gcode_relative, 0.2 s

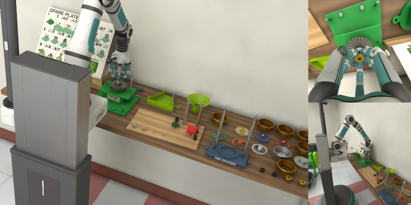R 539 4 139, -1 0 -100, 94 35 -1, 20, tips 0 -18 146, 16 -6 146, 12 14 146, -10 15 146, -18 -5 147. Base. Camera -1106 -655 1119, 82 22 -53, 34 -93 13

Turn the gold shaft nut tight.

G91 G1 X-0.1 Y0.4 Z0.4 A-0.2 B-0.2 C-17.8 S5.1
